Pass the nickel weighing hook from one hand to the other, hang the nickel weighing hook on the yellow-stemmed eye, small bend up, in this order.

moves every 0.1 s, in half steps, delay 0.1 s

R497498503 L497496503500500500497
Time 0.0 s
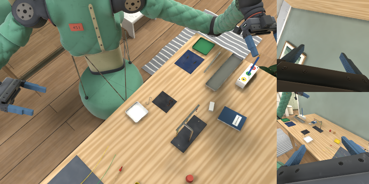C561 R405671334593534487502460408110e267736375 L602667371521527406594521527110e593755495

L492496501503500500500
L482496501506500499492
R497498500 L466496498512502497500
L446496497519504495490
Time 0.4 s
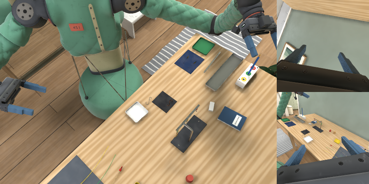C561 R405671334593534487502460408110e267736375 L599667371521531407594519527100e596751495

L428500496527504496500
L414506498532506495491
L406516499532506495500
L405526500532508495491
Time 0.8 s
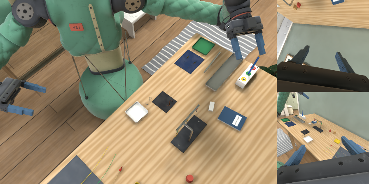C561 R405671334593534487502460408110e267736375 L582669370519550415596509527081e604732496

L406534502531508497500
L407540504531508497492e530380511
L405546506531508497500
L408550506530510498492
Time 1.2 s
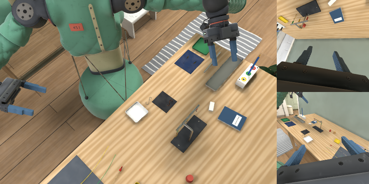C561 R406671334593534487502460408110e267736375 L564677370517565426597502524064e609715498

L413552507527510498500
L421550509524508499500
L424550508523508500492
L424554508524510502500e484318487
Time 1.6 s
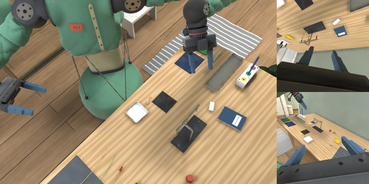C561 R405671334593534487502460408110e267736375 L546689371514579440598496518048e612686500

L424558508524510502492
L423560507524510502500
L420566507526510503495
L418568509526512503500
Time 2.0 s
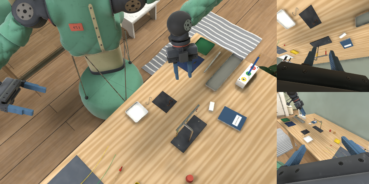C561 R405671334593534487502460408110e267736375 L528705372510590457599494510035e605641490

L420570510526512503500
L426572510526512503500e456418382
L428572509527512504500e457438375
L430576510529514505500e453454370
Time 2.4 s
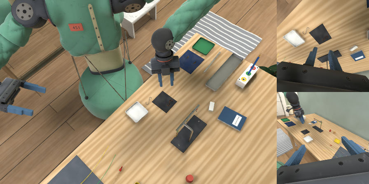C561 R405671334593534487502460408110e267736375 L512721374506597475600494500035e596622467

L436574510529514505500e455472374
L443568508526512506500e460488381
L454556506522510508500
L467538506516508505500
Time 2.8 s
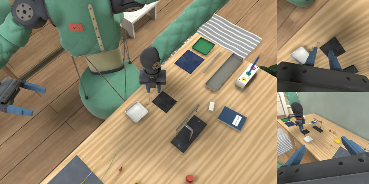C561 R405671334593534487502460408110e267736375 L500736376502600495600498491035e587618444

L479524504510506503500
L490508502
hold
L500498503
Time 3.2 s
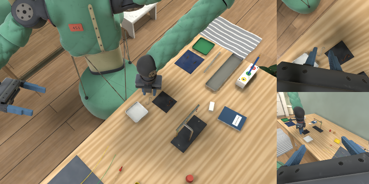C561 R405671334593534487502460408110e267736375 L497740376500600500599500488035e585618438

hold
hold
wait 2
L503496503
hold
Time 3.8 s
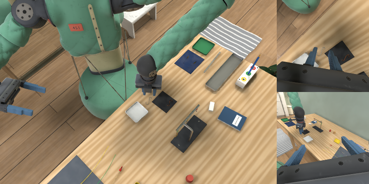C561 R405671334593534487502460408110e267736375 L497740376500600500599500488035e585618438

hold
hold
L500504503500502500481
L502512501500506500500
L502520501500508500500
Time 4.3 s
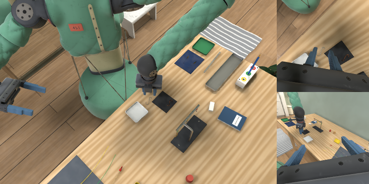C561 R405671334593534487502460408110e267736375 L498740376500600500599500488034e586618438

L503526500500508500500
L502522501500506500500
L502516501
L500512503
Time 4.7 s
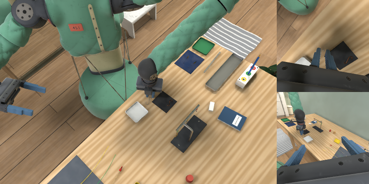C561 R405671334593534487502460408110e267736375 L498746376500600500598500482016e585620434

L500510503
L500508503
hold
L499500502
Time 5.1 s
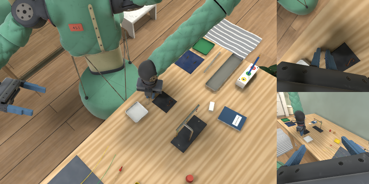C561 R405671334593534487502460408110e267736375 L498748376500600500598500482016e585621433

hold
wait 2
L502500501500500500497
hold
hold
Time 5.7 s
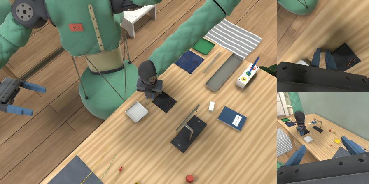C561 R405671334593534487502460408110e267736375 L498748376500600500598500482016e585621433

hold
L502498501500500500497
hold
L500500503500500500497
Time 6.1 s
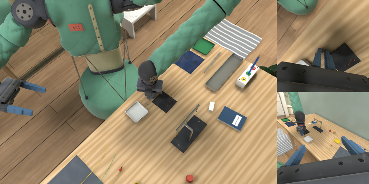C561 R405671334593534487502460408110e267736375 L498748376500600500598500482011e585621433

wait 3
R507500503503500500500 L499494502
R516504503506500502494 L499488502499502502500
R527508501510498503500 L501480498497506500500
R539514503515496504488 L503472497494512501500
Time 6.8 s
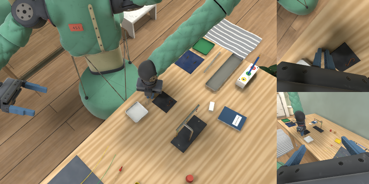C561 R407672334593535488502463407110e269736373 L498747376500600500598500481010e585621434

R547518502521496506500 L502466494490522500500
R552520503522498508494 L502466491486530499500e514506524
R554522503522498508500 L503466487483532499500
R556522504522498508493 L503470487484534500500
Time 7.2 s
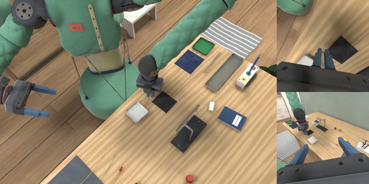C561 R418677334591541496506478403092e278736365 L498740374500600491593497464010e588621441

R554522503524498509500 L501470486484534497500
R553522501524498509494 L501472483483534496500
R551522500522498508500 L502474481483532496500
R552522503521498509494 L502476481484532495500
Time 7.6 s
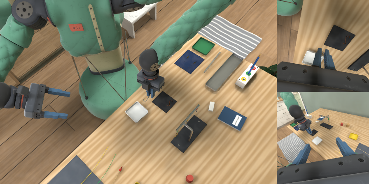C561 R430682334589546506509496400079e289736357 L499734370498598479581490442010e591622448

R552520503520498511500 L502478481483532492500
R553522501521498512494 L502478478483532492500
R553522501522500510500 L503480477483532492500
R550520502522500510494 L503480477482532491500
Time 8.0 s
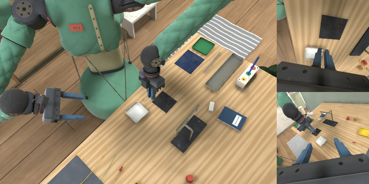C561 R440687334585551514510511401067e298735352 L500731366497595470566479428010e592622450

R549520503521500512500 L500480477482532491500
R552520503518500512494 L500482477483530489500
R551522500518500512500 L502482476482530488500
R550522502520500513494 L503482474482530488500
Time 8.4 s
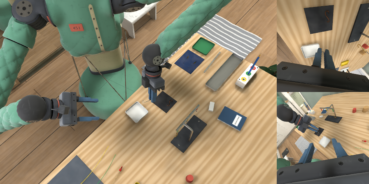C561 R454693335579556524508530405055e312734345 L501727360495590457542463417010e593623453

R550520502520502513500 L503482474483530486500
R550520502520502513494 L503482474481530485500
R550522502520500513500 L503484474481530482500
R550520502519500515494 L502484476481528482500
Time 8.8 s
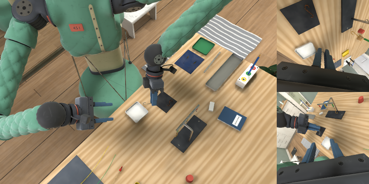C561 R464698335574559532504543410043e321733341 L502724354494585448521450416010e594623455

R550520502519502515500 L502484476481526482500
R552522503519502515494 L502482476481526482500e503508493
R550520502516502515500 L502482476482526481500e502508491
R549520503514502514497 L502482476482526481500e500504490
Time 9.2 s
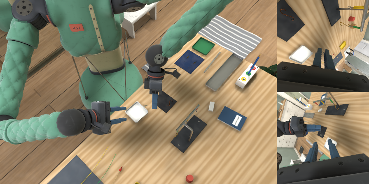C561 R477704335566562541497557418031e336731337 L503721348493577437493437423010e594624455

R545526511511502512500 L502480476482526481500
R543530517509500508500 L502478476481524479500
R538532520506500505500 L502480478481522479500
R532528523 L501482480482522478500
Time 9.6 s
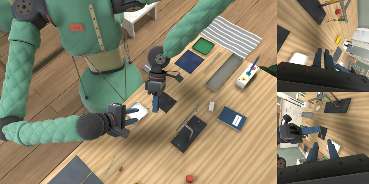C561 R487710337561564547492564423028e345732336 L504717342492570429469430436010e595624455

R521520519 L500484487487516484500
R513512513 L499488492490510490500
R505504507
hold
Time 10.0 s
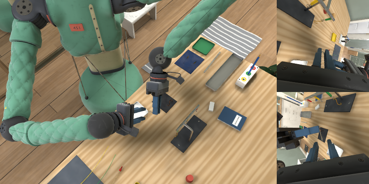C561 R492715340561564547491564424028e347734336 L504715339491564424455429445010e595624456

hold
hold
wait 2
R496494502 L494494501
R495494503
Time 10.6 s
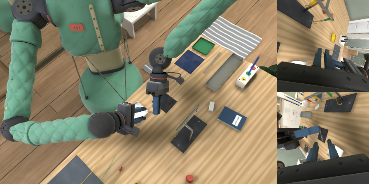C561 R492715340561564547491564424028e347734336 L504715339491564424455429446010e595624455

L496496502
hold
R499496502
R499496502500500500495
R503500505499498504500
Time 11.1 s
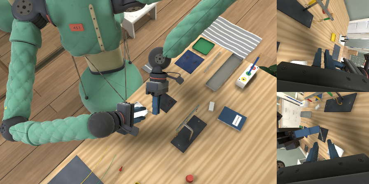C561 R492714341561564547491564424028e347734336 L504715339491564424455429446010e595624455

R510508510500494510500
R513514516501492511495
R516518518501494508500
R514514514501496506500
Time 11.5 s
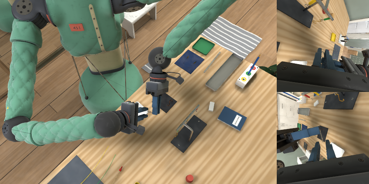C561 R494717343555568549490564424018e351732335 L504715339491564424455429446010e595624455

R510508510
R504504508
hold
R499498502498500499497
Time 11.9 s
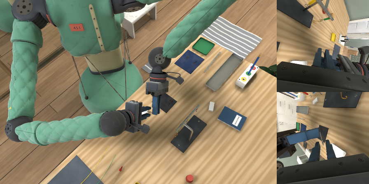C561 R496719345553568550490564424018e354732335 L504715339491564424455429446010e595624455

R497496500498500499495
hold
hold
hold
hold
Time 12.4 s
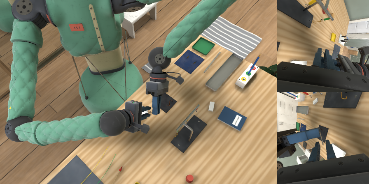C561 R496719345553569550490563423018e353732335 L504715339491564424455429446010e595624455

R499498502500500500496
hold
R497496503500500500497
hold
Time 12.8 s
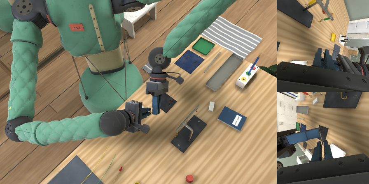C561 R497720345553569550490563423002e354732335 L504715339491564424455429446010e595624455

R497496503500500500497
hold
hold
R497498500500500500505
hold
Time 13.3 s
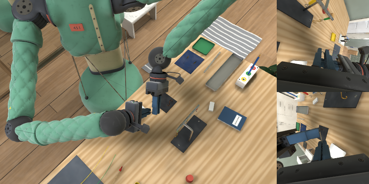C561 R496719345553569550490564423001e354732335 L504714339491564424455429446010e595624455

hold
hold
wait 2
L499496502501500498512
hold
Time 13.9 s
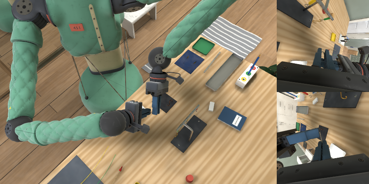C561 R496720345553569550490564424002e354732335 L504715339491564424455429446010e595624455

R497496503 L497496500498500499500
hold
L498496506
L498490512
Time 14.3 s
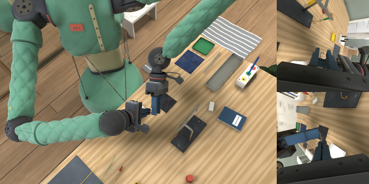C561 R496719345553569550490564423002e354732335 L504714339491564424455429446022e594624455

R500498500 L502484517500500500503
R504500501497502500500 L509476528
R514504501493506502500 L523470539500500500516
R526508503489512504500 L545468544
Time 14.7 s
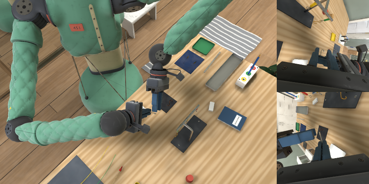C561 R498720344553569548489562423002e355731335 L505711343491564424455429446035e597624465

R534512502485514506500e527490496 L557472544500500500517
R538516500484516507500 L560478538e528548589
R537516499484518507500 L558480534e530570583
R528512497485516506500 L547484528501500498517e533588568
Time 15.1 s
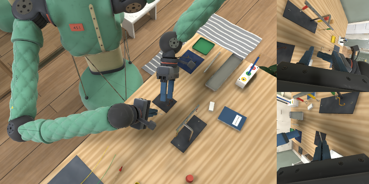C561 R505723345554576537479555419002e359729334 L516706351491564423455429446055e602632482

R521508499489510504500 L534486522e528586545
R516506500493508502500 L526490516
R514504498493508502500 L523490513
R513502500493506502500 L522490515
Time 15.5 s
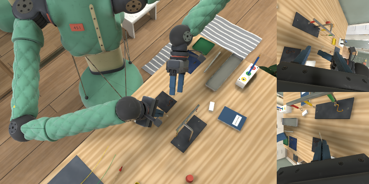C561 R510726344554580525469547417002e362725333 L525704356491564424454429446072e608650495

R514502501493506502500 L522490518e509546528
R516504503493508502500 L523490516500500500517e502520530
R516506503493508502500 L525490517e491480534
R516506500492508504500 L526488518e480442541
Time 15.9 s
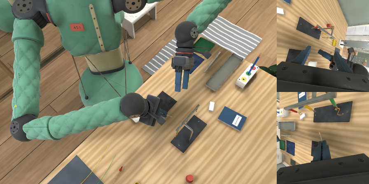C561 R514727344554582518464542417002e365723332 L530703359490564424454429446072e609658502

R517504498490510502500 L528486520e475428541
R517506501490510502500 L529488521e476442537
R520506501490508502500 L531488519500500500515e477454535
R526508500489510504500 L541486525e468446546
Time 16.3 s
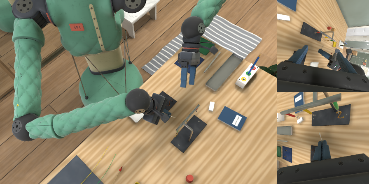C561 R518729344553584509457536417002e369721332 L536701363491564424454429446089e603644513

R530510501488514506500 L558482534500500500506
R527508501488514503500 L558480534
R517504501492510501500 L537484524
R507502498494506501500 L518490512
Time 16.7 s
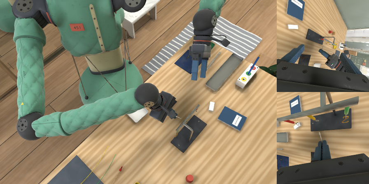C561 R525732344551586496448527419002e376717332 L549697370490564424455429446110e592628528

L505496504
hold
hold
R507496495
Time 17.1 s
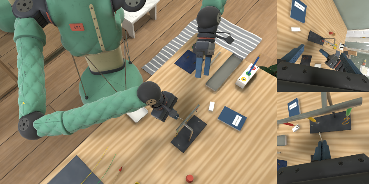C561 R526733343550586494447525419002e377717332 L550697370491564424455429446110e591628529

R516496487
R522498479500498500500
R524496476 L499498502
R517490483
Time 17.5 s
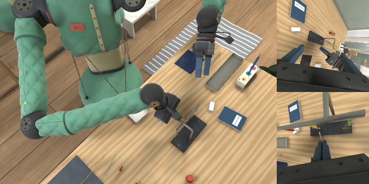C561 R529733341550586495448525419002e380716332 L550697370491564424455429446110e591628529

R508484493
R500482500
R496482502
R495488503
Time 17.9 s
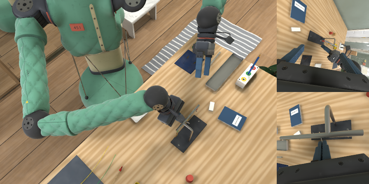C561 R532731338550586495448525418002e382715332 L550697370491564424455429446110e591628529

R493496505
R493500505
R495500503497500497500
R496500502486500492500
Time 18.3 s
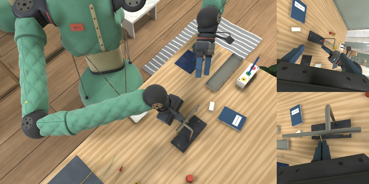C561 R531730339550586494448525418002e381715332 L550697370491564424455429446110e591628529

R497504497478500485500
R498506496474500482500
R501504496472498480500
R504502495471496479500
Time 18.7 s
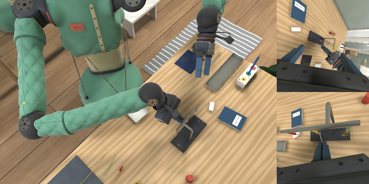C561 R531731338559578481450517415002e376718332 L550697370491564424455429446110e591628529

R503502493471496479500
R503502493472496480500
R502502494473496479500
R501502496477496481500
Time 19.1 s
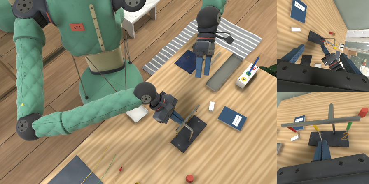C561 R532732336571563468455506411002e371724333 L550697370491564424455429446110e591628529

R501500496481496485500
R501498498491496492500
hold
hold
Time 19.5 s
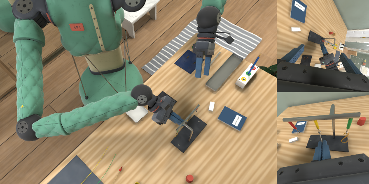C561 R532733335577553464457500409002e368728334 L550697370491564424455429446110e591628529

hold
R497496500500500500514
hold
hold
hold
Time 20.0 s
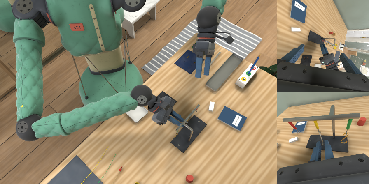C561 R532733335577553464458500409016e368728334 L550697370491564424455429446110e591628529

R495496503
R491492505500502503500
R482486509501502506500
R473480514501502508500
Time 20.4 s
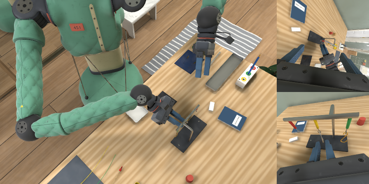C561 R531732335576554464457499410016e368726333 L550697370491564424455429446110e591628529

R461474520502504510506e490466490
R452468528503506513500
R445462533503506515515
R443460539505504517500
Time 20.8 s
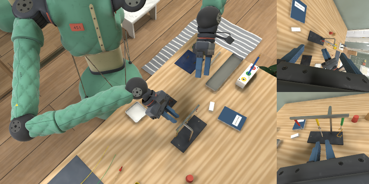C561 R524728339571560462455497411020e365720332 L550697370491564424455429446110e591628529

R439456541506506518509
R439456541505506519500
R439456541503506518507
R440458539505506517500
